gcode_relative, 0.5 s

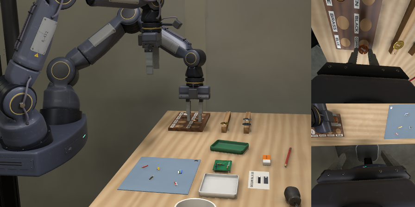R 442 54 262, 0 0 -100, 0 -100 0, 110. L 566 200 48, -1 -12 -99, 100 -7 0, 31. Camera 712 -1409 497, -17 96 -23, 98 17 -3

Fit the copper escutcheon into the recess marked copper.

T2 G91 G1 X0.2 Y1.6 Z-6.9 A0.0 B0.0 C0.0 S20.7
